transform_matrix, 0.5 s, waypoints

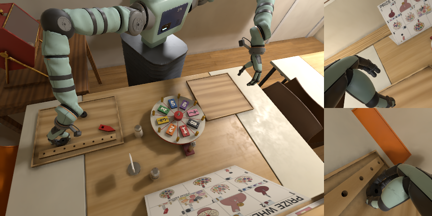R 227 -751 25, 0 -1 -100, -32 -95 0, 23, tips 13 21 104, 19 57 105, 3 56 105. L 596 42 192, -9 -28 -96, -94 33 -1, 57, tips 13 -4 104, 18 -74 105, 4 -74 105. Base. Camera 684 -635 706, -37 42 -83, 68 73 7
right matrix: 0.946 -0.323 0.001 0.227 -0.323 -0.946 -0.006 -0.751 0.003 0.005 -1.000 0.025; gripper: 0.023; thumb: 0.013 0.021 0.104; index: 0.019 0.057 0.105; middle: 0.003 0.056 0.105
left matrix: -0.321 -0.943 -0.090 0.596 -0.900 0.333 -0.280 0.042 0.294 -0.008 -0.956 0.192; gripper: 0.057; thumb: 0.013 -0.004 0.104; index: 0.018 -0.074 0.105; middle: 0.004 -0.074 0.105
base: 0.000 0.000 0.000

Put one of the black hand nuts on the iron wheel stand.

right matrix: 0.946 -0.323 0.001 0.227 -0.323 -0.946 -0.006 -0.751 0.003 0.005 -1.000 0.035; gripper: 0.008; thumb: 0.016 0.048 0.094; index: 0.017 0.039 0.099; middle: 0.003 0.046 0.101
left matrix: -0.321 -0.943 -0.090 0.596 -0.900 0.333 -0.280 0.042 0.294 -0.009 -0.956 0.192; gripper: 0.058
